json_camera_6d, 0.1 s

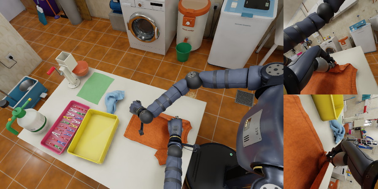R -13 91 1073, 32 -8 94, -93 -22 30, 0, tips 14 41 125, 22 52 126, 2 47 124, -13 47 122, -28 48 109. L 222 161 966, 31 -5 95, 9 100 2, 0, tips 15 -40 125, 22 -53 126, 5 -50 125, -13 -47 121, -28 -49 110. Base. Camera 1879, -12 -53 -84
{"right": {"position": [-0.013, 0.091, 1.073], "rotation": [-0.180, 0.973, 0.147, -0.930, -0.217, 0.298], "gripper": 0.000, "thumb": [0.014, 0.041, 0.125], "index": [0.022, 0.052, 0.126], "middle": [0.002, 0.047, 0.124], "ring": [-0.013, 0.047, 0.122], "little": [-0.028, 0.048, 0.109]}, "left": {"position": [0.222, 0.161, 0.966], "rotation": [0.946, -0.075, -0.314, 0.087, 0.996, 0.024], "gripper": 0.000, "thumb": [0.015, -0.040, 0.125], "index": [0.022, -0.053, 0.126], "middle": [0.005, -0.050, 0.125], "ring": [-0.013, -0.047, 0.121], "little": [-0.028, -0.049, 0.110]}, "base": [0.000, 0.000, 0.000]}

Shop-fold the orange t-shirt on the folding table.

{"right": {"position": [-0.014, 0.092, 1.072], "rotation": [-0.181, 0.971, 0.154, -0.930, -0.220, 0.293], "gripper": 0.000, "thumb": [0.020, 0.078, 0.105], "index": [0.018, 0.028, 0.115], "middle": [0.004, 0.040, 0.120], "ring": [-0.013, 0.047, 0.122], "little": [-0.028, 0.048, 0.109]}, "left": {"position": [0.221, 0.163, 0.965], "rotation": [0.946, -0.076, -0.314, 0.087, 0.996, 0.024], "gripper": 0.000, "thumb": [0.020, -0.077, 0.105], "index": [0.019, -0.030, 0.115], "middle": [0.005, -0.041, 0.120], "ring": [-0.013, -0.046, 0.121], "little": [-0.028, -0.049, 0.110]}, "base": [0.000, 0.000, 0.000]}
